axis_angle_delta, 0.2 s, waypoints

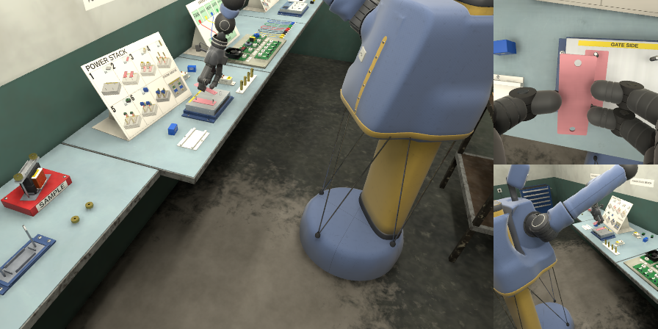R 765 -96 937, 32 7 -95, -40 -89 -20, 27, tips 0 -26 159, 15 24 159, -15 23 160. Base. Camera 753 1184 1579, -10 -77 -63, -99 11 3

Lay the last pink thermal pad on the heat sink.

position: -1.5 -5.7 -0.4; rotation: -0.28 0.96 0.00 10.3; gripper: 1.2; thumb: 0.0 0.2 -0.1; index: 0.0 -0.3 -0.1; middle: 0.0 -0.2 -0.1
base: 0.0 0.0 0.0
